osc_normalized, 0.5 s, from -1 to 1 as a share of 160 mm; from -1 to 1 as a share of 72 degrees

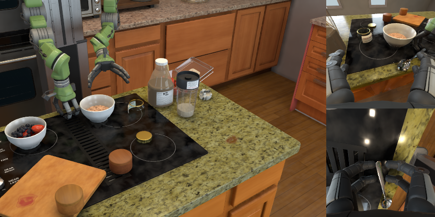R 489 -286 -1, 0 5 -100, -100 -8 0, 19, tips 18 -17 130, 18 18 130, -18 18 130, -18 -17 130. L 469 -61 78, 83 -36 -42, -39 -92 0, 126, tips 18 87 138, 18 -87 139, -18 -87 139, -18 87 139. Camera 1649 -797 779, -63 57 -52, 66 75 3

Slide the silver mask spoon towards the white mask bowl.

[-0.023, 0.006, -0.017, -0.007, -0.001, 0.010, 0.92, 0.000, 0.011, 0.000, 0.000, -0.035, 0.000, 0.000, -0.022, 0.001, 0.000, 0.042, 0.000, 0.000, 0.000, 0.000, 0.000, 0.000, 0.000, -1.00, 0.000, 0.000, 0.000, 0.000, 0.000, 0.000, 0.000, 0.000, 0.000, 0.000, 0.000, 0.000]
